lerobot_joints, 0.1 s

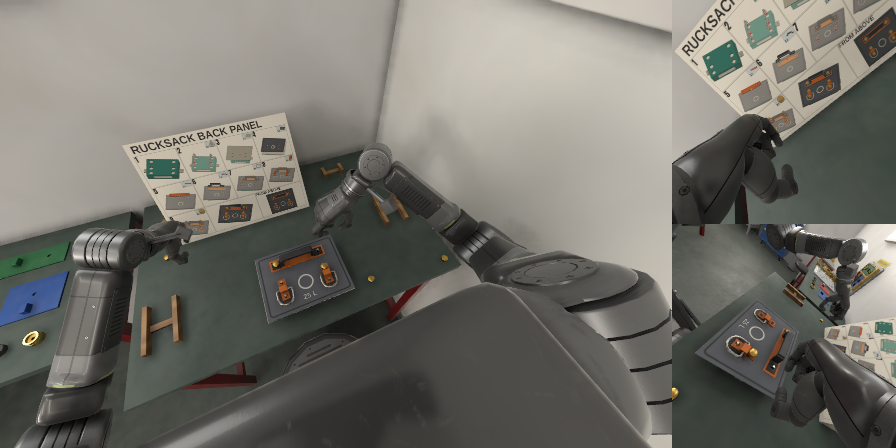R joints 27 38 -27 113 77 -89 -44, 362 -148 957, 0 0 -100, 2 100 0, 15, tips 17 26 106, 17 68 108, 6 43 74, -10 40 66, -22 39 60. L joints 21 29 -19 110 24 -82 22, 481 228 929, 0 -1 -100, -100 9 0, 17, tips 17 -24 107, 17 -69 108, 6 -44 74, -10 -40 66, -22 -39 60. Torso joints 384. Base. Head -23 55. Camera 58 -28 1465, 53 -22 -82, -39 -92 0
{"right_j1.pos": 27.1, "right_j2.pos": 37.7, "right_j3.pos": -26.8, "right_j4.pos": 112.8, "right_j5.pos": 77.3, "right_j6.pos": -89.1, "right_j7.pos": -44.4, "right_grip.pos": 15, "right_thumb_x.pos": 16.7, "right_thumb_y.pos": 25.9, "right_thumb_z.pos": 106.4, "right_index_x.pos": 17.1, "right_index_y.pos": 67.7, "right_index_z.pos": 107.8, "right_middle_x.pos": 5.8, "right_middle_y.pos": 43.2, "right_middle_z.pos": 73.9, "right_ring_x.pos": -10.2, "right_ring_y.pos": 40.5, "right_ring_z.pos": 65.9, "right_little_x.pos": -21.8, "right_little_y.pos": 39.5, "right_little_z.pos": 59.7, "left_j1.pos": 20.6, "left_j2.pos": 29.2, "left_j3.pos": -18.8, "left_j4.pos": 110.0, "left_j5.pos": 23.7, "left_j6.pos": -82.3, "left_j7.pos": 21.7, "left_grip.pos": 18, "left_thumb_x.pos": 16.8, "left_thumb_y.pos": -24.5, "left_thumb_z.pos": 106.6, "left_index_x.pos": 16.9, "left_index_y.pos": -69.4, "left_index_z.pos": 107.5, "left_middle_x.pos": 6.2, "left_middle_y.pos": -43.8, "left_middle_z.pos": 73.8, "left_ring_x.pos": -10.1, "left_ring_y.pos": -40.2, "left_ring_z.pos": 65.9, "left_little_x.pos": -21.5, "left_little_y.pos": -39.1, "left_little_z.pos": 59.8, "t1.pos": 383.7, "forward.pos": 0.0, "left.pos": 0.0, "turn_left.pos": 0.0, "pan.pos": -22.9, "tilt.pos": 55.0}

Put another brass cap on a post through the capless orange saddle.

{"right_j1.pos": 27.1, "right_j2.pos": 37.6, "right_j3.pos": -26.9, "right_j4.pos": 112.8, "right_j5.pos": 77.3, "right_j6.pos": -89.1, "right_j7.pos": -44.4, "right_grip.pos": 15, "right_thumb_x.pos": 16.7, "right_thumb_y.pos": 26.0, "right_thumb_z.pos": 106.4, "right_index_x.pos": 17.0, "right_index_y.pos": 67.5, "right_index_z.pos": 107.7, "right_middle_x.pos": 5.8, "right_middle_y.pos": 43.5, "right_middle_z.pos": 73.6, "right_ring_x.pos": -10.2, "right_ring_y.pos": 40.5, "right_ring_z.pos": 65.6, "right_little_x.pos": -21.5, "right_little_y.pos": 39.5, "right_little_z.pos": 59.9, "left_j1.pos": 22.3, "left_j2.pos": 31.4, "left_j3.pos": -15.5, "left_j4.pos": 101.8, "left_j5.pos": 26.4, "left_j6.pos": -77.7, "left_j7.pos": 18.6, "left_grip.pos": 18, "left_thumb_x.pos": 16.8, "left_thumb_y.pos": -24.6, "left_thumb_z.pos": 106.6, "left_index_x.pos": 16.6, "left_index_y.pos": -69.4, "left_index_z.pos": 107.4, "left_middle_x.pos": 6.3, "left_middle_y.pos": -43.8, "left_middle_z.pos": 74.0, "left_ring_x.pos": -10.2, "left_ring_y.pos": -40.3, "left_ring_z.pos": 65.6, "left_little_x.pos": -21.2, "left_little_y.pos": -39.1, "left_little_z.pos": 59.8, "t1.pos": 383.7, "forward.pos": 0.0, "left.pos": 0.0, "turn_left.pos": 0.0, "pan.pos": -22.8, "tilt.pos": 55.0}
